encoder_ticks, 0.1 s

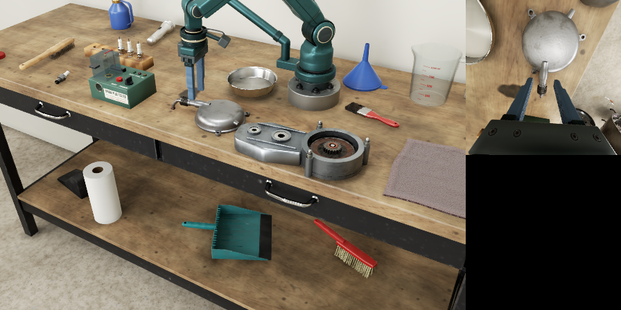R joints 38 34 85 -2 59 44, 233 -241 74, 0 -4 -100, 99 15 0, 44. Camera 1181 468 694, -69 -44 -58, -52 85 -3
2480,2436,3020,2028,2720,2551,44

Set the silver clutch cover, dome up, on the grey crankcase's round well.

2482,2447,3029,2025,2698,2553,44
